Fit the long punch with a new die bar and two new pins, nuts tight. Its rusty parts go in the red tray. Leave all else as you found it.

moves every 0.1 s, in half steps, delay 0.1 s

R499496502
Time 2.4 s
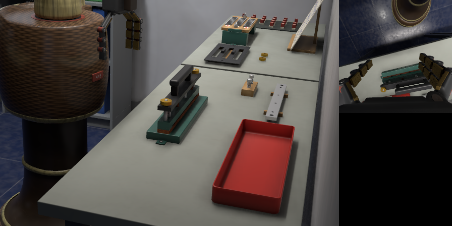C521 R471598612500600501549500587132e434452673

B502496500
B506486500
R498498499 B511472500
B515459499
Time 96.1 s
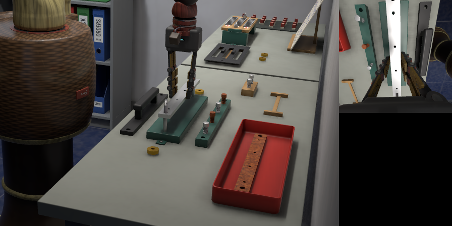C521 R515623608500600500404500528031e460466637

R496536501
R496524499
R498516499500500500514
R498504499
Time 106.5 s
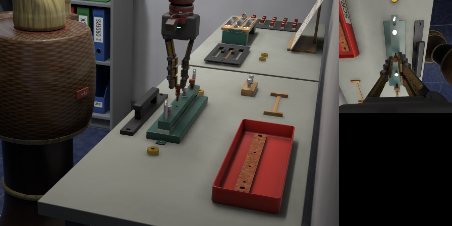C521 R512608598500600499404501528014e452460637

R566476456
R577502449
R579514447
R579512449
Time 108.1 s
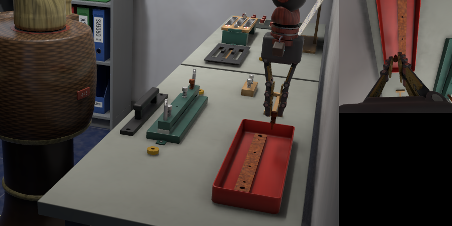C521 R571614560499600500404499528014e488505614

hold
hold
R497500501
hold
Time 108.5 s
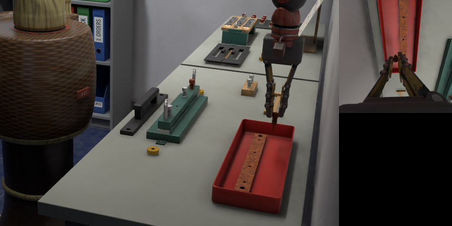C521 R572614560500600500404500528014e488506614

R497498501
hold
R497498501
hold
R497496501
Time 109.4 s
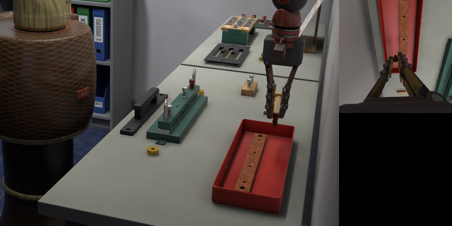C521 R572615560500600500404500528014e488506613

R500546500
R498540499
R497526501
R496512501501500498518
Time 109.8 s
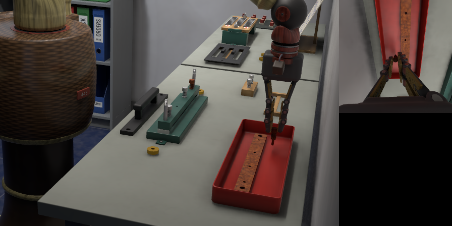C521 R572625560500600500404500528014e490512612

hold
hold
hold
hold
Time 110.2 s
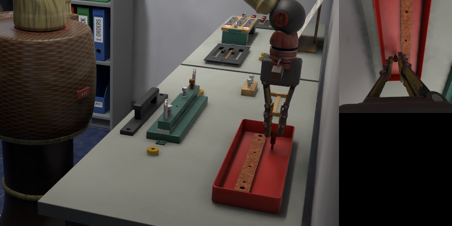C521 R572627560500600500404500528018e490513612

hold
hold
hold
hold
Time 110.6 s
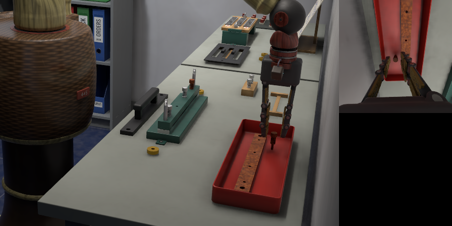C521 R572627560500600500404500528032e490513612

hold
hold
hold
R496494501
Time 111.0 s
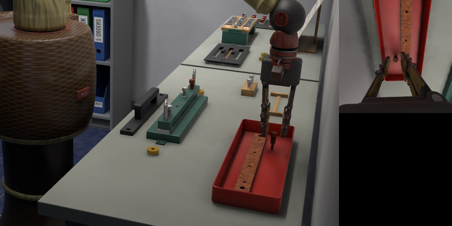C521 R572627560500600500404500528032e490513612

hold
hold
hold
hold
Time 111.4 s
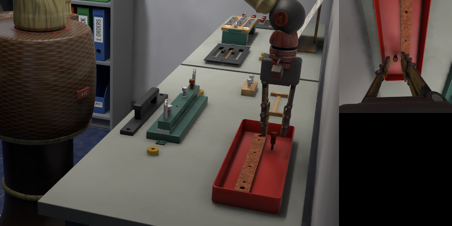C521 R572626560500600500404500528032e490513612

hold
hold
hold
hold
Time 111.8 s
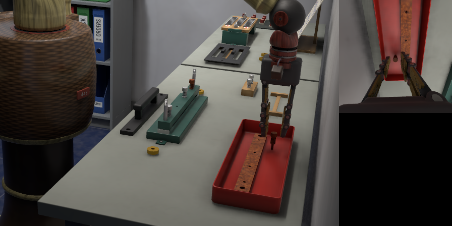C521 R572627560500600500404500528032e490513612

hold
hold
hold
R497472503
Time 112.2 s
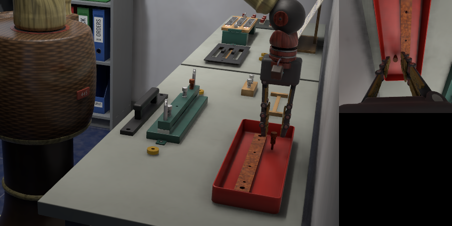C521 R572626560500600500404500528032e490513612

R498452514
R498446546
R495462582
R499478604
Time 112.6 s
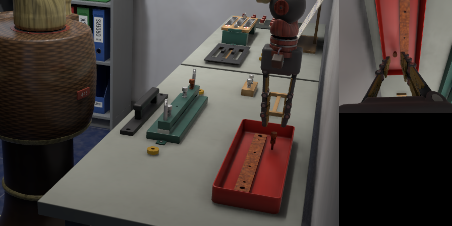C521 R572620564501600500404501528032e489506615

R501490611499500502500
R500496613
R499494611
R497492610
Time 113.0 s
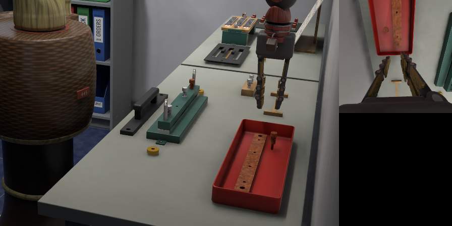C521 R572617587500600499404500528032e489495627

R497492610
R496492612
R499492611
R499494611
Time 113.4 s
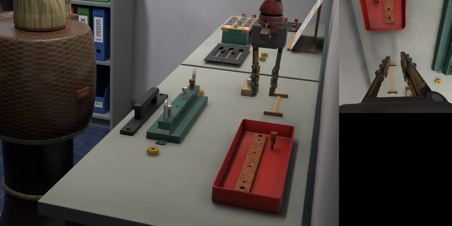C521 R572616611500600499404500528032e488488640

R499494611
R499494611
R497494610
R497492610
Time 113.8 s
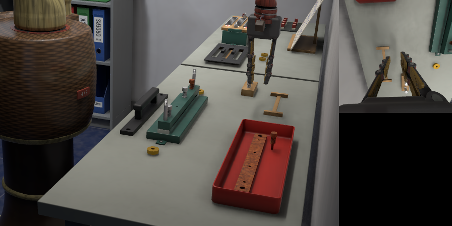C521 R573616635500600499404500528032e488484652

R497492610503500499500
R499492609
R497496602
R497504577
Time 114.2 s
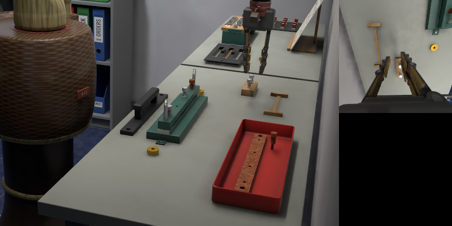C521 R573615659500600499404501528032e488481664

R498512547
R498510520
hold
R496496499
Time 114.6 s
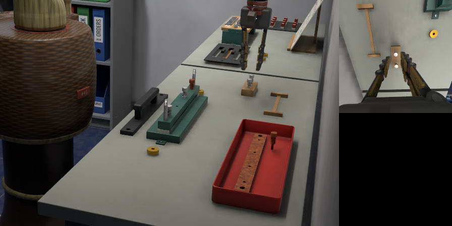C521 R573617671500600499404500528032e489483670

hold
R496498501
R496512499
R495528496
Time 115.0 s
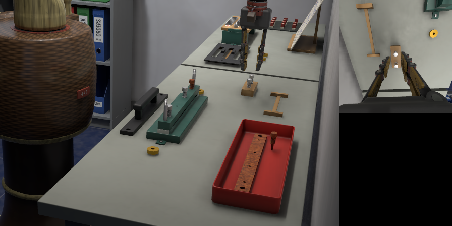C521 R573617671500600500404500528032e488482670

R495538494
R497536497500500500475
R496528499
R498516499
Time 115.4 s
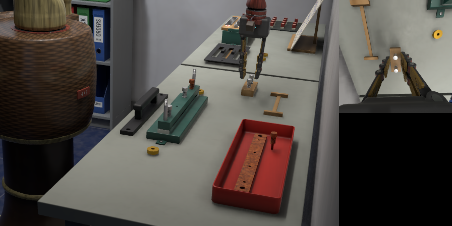C521 R572625670500600500404500528032e491487670

R498504499
hold
hold
hold
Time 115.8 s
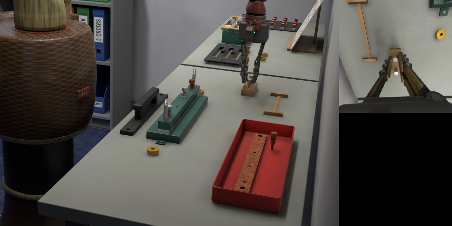C521 R572628670500600500404500528015e492488670

hold
hold
hold
R499494497
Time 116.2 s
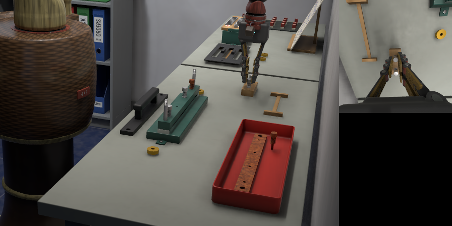C521 R572628670500600500404500528013e492488670

hold
hold
hold
R496480499
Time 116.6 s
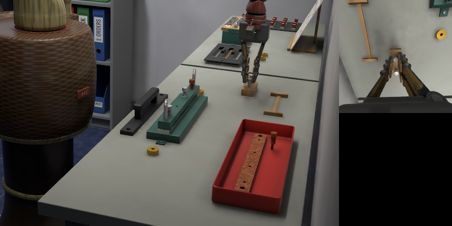C521 R572628670500600500404500528013e492488669

R496462499
R498438499
R493426496
R479424479
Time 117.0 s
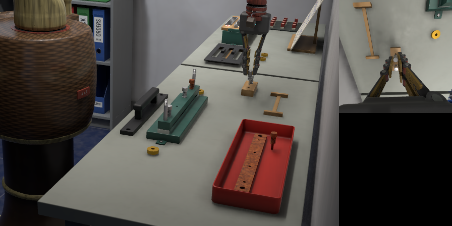C521 R572619670500600500404500528013e490484669

R461432458
R444454436
R432476422
R428490417
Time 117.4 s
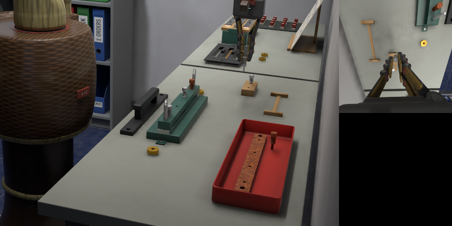C521 R564607660500600500404500528013e481474666

R429490419
R429488419
R429488419
R429488419
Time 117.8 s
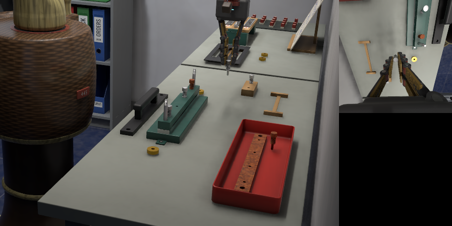C521 R549606642500600500404500528013e471467657

R430488417
R430488417
R429488419
R429488419
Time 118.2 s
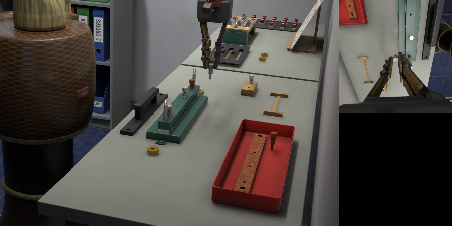C521 R534604625501600501404500528013e462462650

R428488417
R428488417
R431492420
R442514431
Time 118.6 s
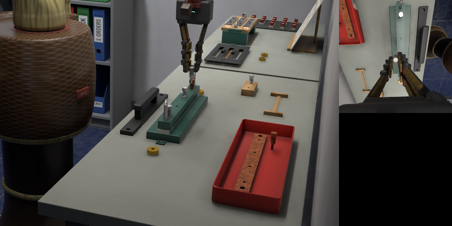C521 R519602607501600501404500528013e454459643

R455538448
R475550471
R491544489
R498522499
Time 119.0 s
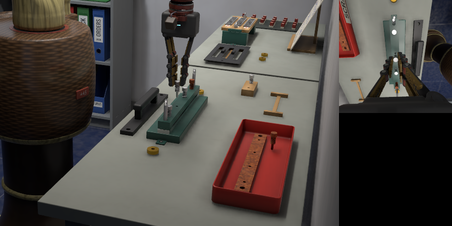C521 R512610598500600501404500528013e453461636

R499506504
hold
R497496501
hold
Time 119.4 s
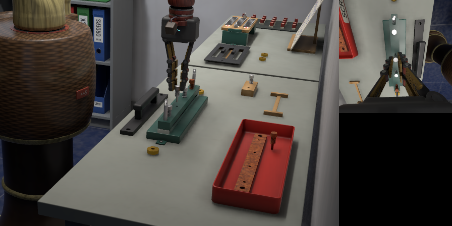C521 R512612598500600500404500528013e454463636

R498502499
R497506501
R497508501
R497508501
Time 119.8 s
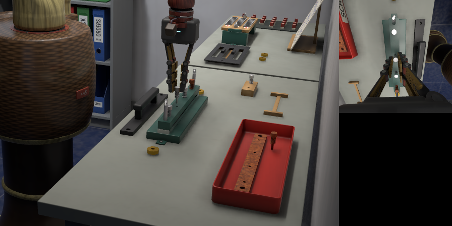C521 R512614598500600500404500528013e454463635

R497508501
R498508499
R498506499
R498508499
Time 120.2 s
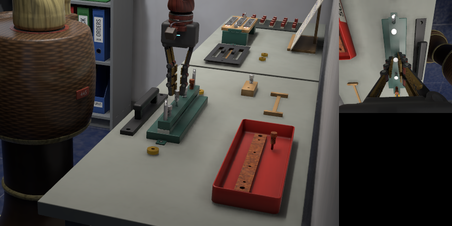C521 R512616598500600500404500528013e456465635

R498508499
R497508501
R497508501
R497508501
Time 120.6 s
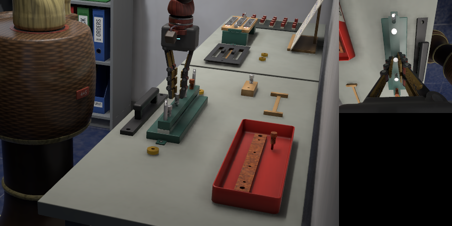C521 R512618599500600500404500528013e457466634

hold
R498498499
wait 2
R498498499500500500518
hold
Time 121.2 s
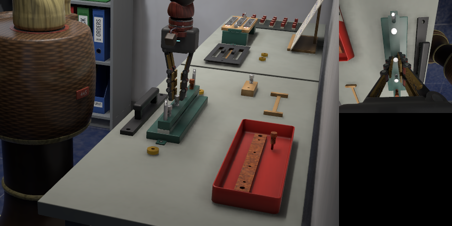C521 R512619599500600500404500528013e457467633

hold
hold
hold
hold
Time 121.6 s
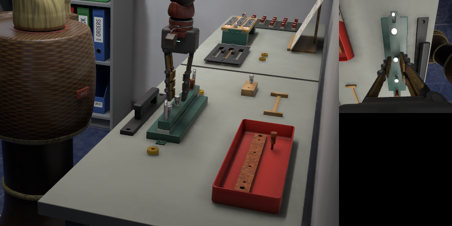C521 R512620598500600500404500528028e458467633

hold
hold
R497484501
R497464501
R503448518
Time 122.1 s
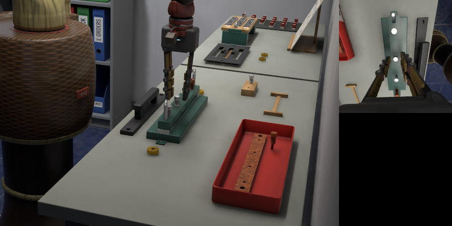C521 R512618599500600500404500528031e457466634

R510444547
R520452576
R525468594
R529480601
